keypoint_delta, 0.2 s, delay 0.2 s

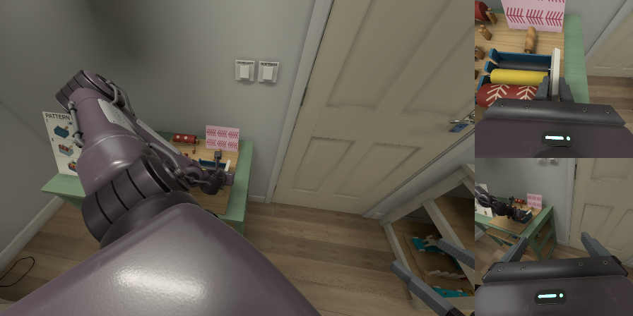R 335 347 68, -29 42 86, 95 2 31, 110. L -57 612 452, 13 71 69, 98 1 -19, 20. Base. Camera 691, 0 75 66, 100 0 0

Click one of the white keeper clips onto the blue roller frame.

R500500500500501500500501500 L499487500500499500500499500 B500500500
